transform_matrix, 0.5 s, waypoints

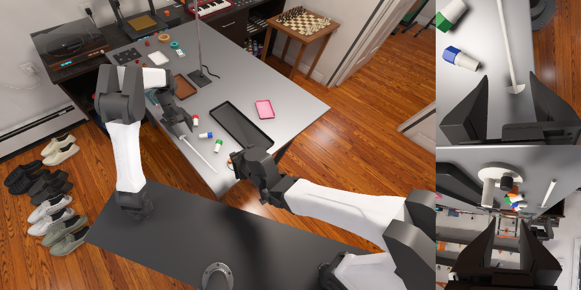R 310 33 90, 62 57 -54, -69 72 -3, 36. L 391 289 58, -18 -31 -93, -82 58 -3, 61. Camera 19 21 691, 49 16 -86, 31 -95 0
right matrix: -0.379 -0.690 0.617 0.310 -0.392 0.723 0.568 0.033 -0.838 -0.026 -0.545 0.090; gripper: 0.036
left matrix: -0.549 -0.815 -0.184 0.391 -0.755 0.578 -0.309 0.289 0.358 -0.031 -0.933 0.058; gripper: 0.061

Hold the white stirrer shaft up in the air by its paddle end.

right matrix: -0.400 -0.682 0.612 0.329 -0.373 0.731 0.571 0.059 -0.837 0.000 -0.547 0.055
left matrix: -0.491 -0.855 -0.167 0.387 -0.789 0.518 -0.331 0.294 0.369 -0.031 -0.929 0.022; gripper: 0.026
